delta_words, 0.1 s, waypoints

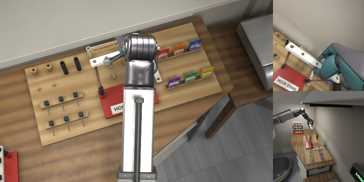R -31 979 516, 1 100 -3, -31 3 95, 1, tips 15 33 121, 15 65 122, 7 33 70, -8 29 64, -17 31 56. Camera 1324, 1 93 37, 100 -1 0

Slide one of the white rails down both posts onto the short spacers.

R down 5 close 1t501509497i501490498m500500500r500500499l500500501
